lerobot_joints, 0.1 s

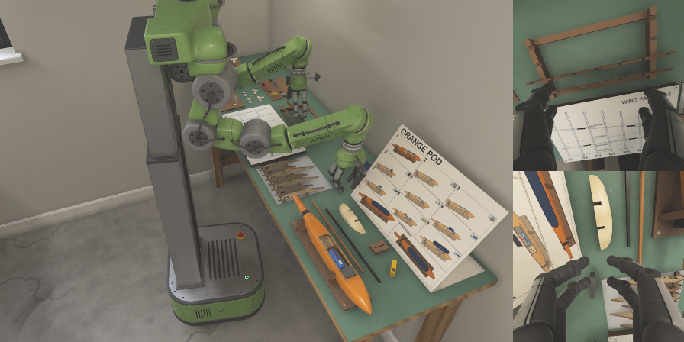R joints 13 -19 87 44 121 146 -79, 482 -290 86, 0 -1 -100, -99 -13 0, 24, tips 18 -20 146, 18 20 147, -18 21 147, -18 -21 147. L joints -1 -41 96 62 69 -158 160, 418 190 103, 0 0 -100, 0 -100 0, 126, tips 18 74 147, 18 -74 147, -18 -74 147, -18 74 147. Torso joints 719. Base. Camera 68 -1234 998, 9 75 -65, 99 -14 -2
{"right_j1.pos": 12.7, "right_j2.pos": -19.4, "right_j3.pos": 87.4, "right_j4.pos": 44.1, "right_j5.pos": 120.6, "right_j6.pos": 146.3, "right_j7.pos": -78.9, "right_grip.pos": 19, "right_thumb_x.pos": 18.0, "right_thumb_y.pos": -20.2, "right_thumb_z.pos": 146.4, "right_index_x.pos": 18.4, "right_index_y.pos": 20.2, "right_index_z.pos": 146.7, "right_middle_x.pos": -18.4, "right_middle_y.pos": 20.8, "right_middle_z.pos": 146.8, "right_ring_x.pos": -18.4, "right_ring_y.pos": -20.6, "right_ring_z.pos": 146.9, "left_j1.pos": -1.4, "left_j2.pos": -41.1, "left_j3.pos": 95.9, "left_j4.pos": 61.8, "left_j5.pos": 69.0, "left_j6.pos": -158.5, "left_j7.pos": 160.5, "left_grip.pos": 100, "left_thumb_x.pos": 18.4, "left_thumb_y.pos": 74.0, "left_thumb_z.pos": 146.6, "left_index_x.pos": 18.4, "left_index_y.pos": -74.1, "left_index_z.pos": 146.5, "left_middle_x.pos": -18.4, "left_middle_y.pos": -74.1, "left_middle_z.pos": 146.5, "left_ring_x.pos": -18.4, "left_ring_y.pos": 74.1, "left_ring_z.pos": 146.5, "t1.pos": 718.8, "forward.pos": 0.0, "left.pos": 0.0, "turn_left.pos": 0.0}

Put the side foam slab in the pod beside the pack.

{"right_j1.pos": 5.0, "right_j2.pos": -19.0, "right_j3.pos": 84.8, "right_j4.pos": 45.6, "right_j5.pos": 122.3, "right_j6.pos": 144.9, "right_j7.pos": -69.2, "right_grip.pos": 20, "right_thumb_x.pos": 18.0, "right_thumb_y.pos": -20.4, "right_thumb_z.pos": 146.5, "right_index_x.pos": 18.4, "right_index_y.pos": 19.7, "right_index_z.pos": 146.6, "right_middle_x.pos": -18.4, "right_middle_y.pos": 20.2, "right_middle_z.pos": 146.7, "right_ring_x.pos": -18.4, "right_ring_y.pos": -20.2, "right_ring_z.pos": 146.9, "left_j1.pos": -1.4, "left_j2.pos": -41.5, "left_j3.pos": 96.5, "left_j4.pos": 61.4, "left_j5.pos": 68.5, "left_j6.pos": -157.8, "left_j7.pos": 159.9, "left_grip.pos": 100, "left_thumb_x.pos": 18.4, "left_thumb_y.pos": 74.0, "left_thumb_z.pos": 146.6, "left_index_x.pos": 18.4, "left_index_y.pos": -74.1, "left_index_z.pos": 146.5, "left_middle_x.pos": -18.4, "left_middle_y.pos": -74.1, "left_middle_z.pos": 146.5, "left_ring_x.pos": -18.4, "left_ring_y.pos": 74.1, "left_ring_z.pos": 146.5, "t1.pos": 718.6, "forward.pos": 0.1, "left.pos": 0.0, "turn_left.pos": 0.0}
